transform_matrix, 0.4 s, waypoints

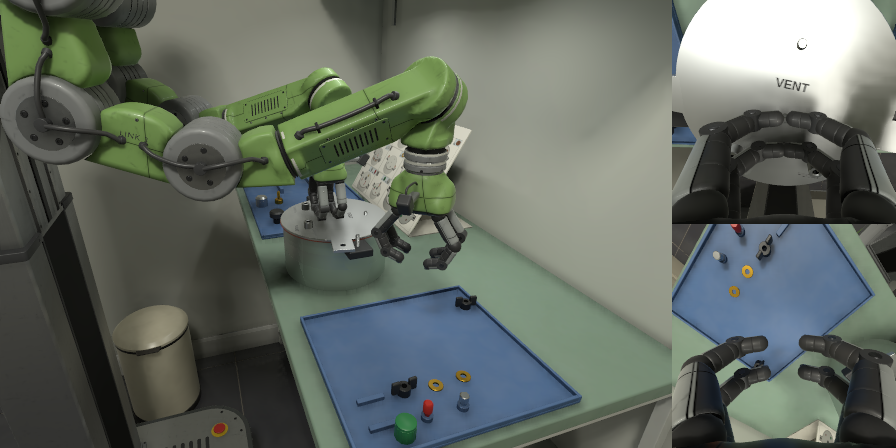R 501 -288 147, 0 0 -100, -71 70 0, 30, tips 18 -23 131, 18 23 130, -18 23 131, -18 -23 130. L 436 -16 121, 0 3 -100, -2 -100 -3, 2, tips 18 9 131, 18 -8 131, -18 -5 128, -18 5 129. Base. Camera 205 -788 465, 28 87 -41, 95 -31 -1
right matrix: -0.700 -0.715 -0.002 0.501 -0.715 0.700 0.000 -0.288 0.002 0.001 -1.000 0.147; gripper: 0.030; thumb: 0.018 -0.023 0.131; index: 0.018 0.023 0.130; middle: -0.018 0.023 0.131; ring: -0.018 -0.023 0.130
left matrix: 1.000 -0.022 -0.001 0.436 -0.022 -0.999 0.032 -0.016 -0.002 -0.032 -0.999 0.121; gripper: 0.002; thumb: 0.018 0.009 0.131; index: 0.018 -0.008 0.131; middle: -0.018 -0.005 0.128; ring: -0.018 0.005 0.129
base: 0.000 0.000 0.000

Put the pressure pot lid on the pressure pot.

right matrix: -0.700 -0.714 -0.005 0.506 -0.714 0.700 -0.002 -0.300 0.005 0.003 -1.000 0.144; middle: -0.018 0.022 0.130
left matrix: 1.000 -0.023 0.002 0.435 -0.023 -0.999 0.037 -0.015 0.001 -0.037 -0.999 0.119; gripper: 0.001; thumb: 0.019 0.004 0.128; index: 0.018 0.001 0.126; middle: -0.018 0.002 0.124; ring: -0.018 -0.002 0.125
